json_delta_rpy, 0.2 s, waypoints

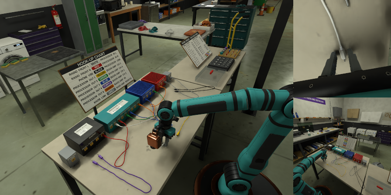R 509 64 18, 4 9 -99, -93 38 0, 28. Base. Camera 362 739 815, 27 -78 -57, -96 -29 -5

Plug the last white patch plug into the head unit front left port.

{"arm": {"position": {"x": -0.2, "y": 0.2, "z": -5.2}, "rotation": {"roll": 0.0, "pitch": -0.1, "yaw": 0.1}, "grip": 0.00}}
